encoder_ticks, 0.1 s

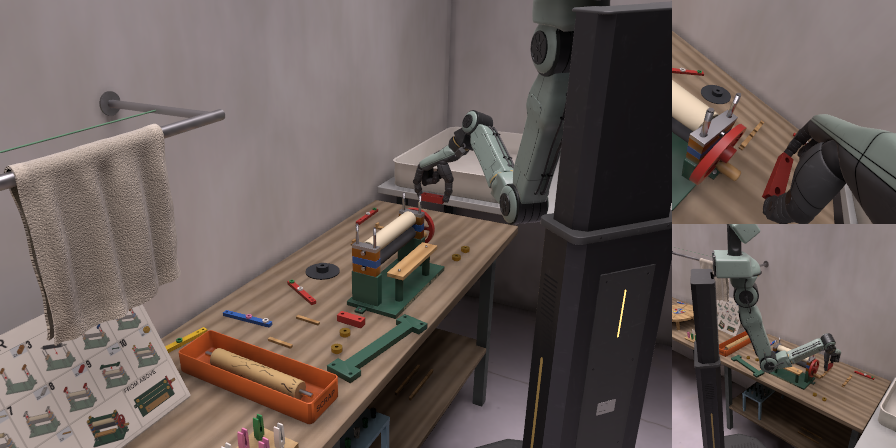R joints 8 12 105 26 -90 -42, 601 33 191, 1 0 -100, 76 64 0, 44, tips 19 13 149, 19 98 150, 8 53 77, -13 50 69. Torso joints 723. Base. Camera -1041 852 866, 88 -27 -39, -31 -95 -3
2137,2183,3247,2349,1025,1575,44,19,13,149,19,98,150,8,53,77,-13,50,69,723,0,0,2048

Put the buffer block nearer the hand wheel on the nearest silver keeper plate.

2096,2184,3348,2334,942,1652,29,20,30,147,21,80,148,8,53,77,-13,50,69,723,0,0,2048
